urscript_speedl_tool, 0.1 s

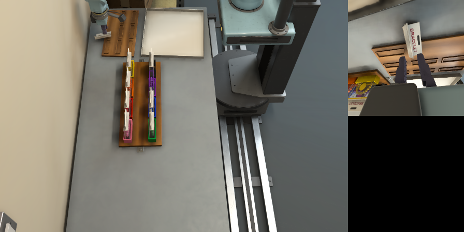R -295 1218 1195, 3 100 -3, -2 3 100, 22. Base. Camera 1281, 0 85 53, 100 0 0

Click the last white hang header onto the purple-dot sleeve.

speedl(in_tool([0.000, 0.002, 0.065, 0.00, 0.01, 0.05]), a=5)
rq_move(177)
set_base([0.000, 0.000, 0.00])
